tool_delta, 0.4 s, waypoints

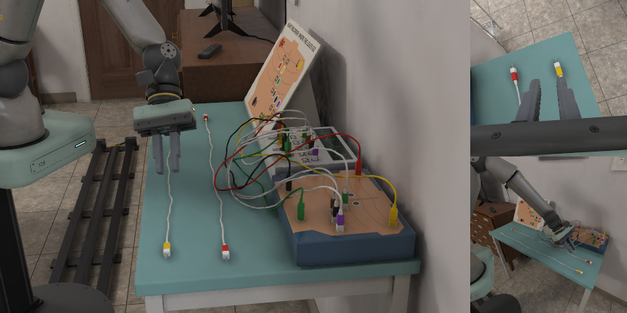R -138 425 956, 6 75 -66, -98 17 9, 19. Base. Camera 567, -1 39 92, 100 3 0

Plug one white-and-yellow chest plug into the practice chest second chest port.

R458521587501510472500 B500500500
